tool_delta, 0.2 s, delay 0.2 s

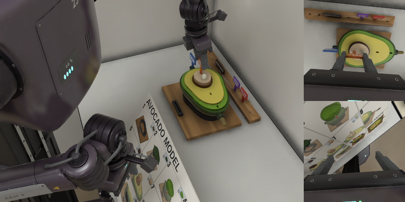R -100 757 450, 8 100 -3, -31 0 -95, 110. L 127 781 944, 16 99 5, 30 0 -95, 43. Base. Camera 955, -3 71 70, 100 5 0

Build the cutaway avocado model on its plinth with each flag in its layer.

R500500500 L499500505500500500490 B500500500
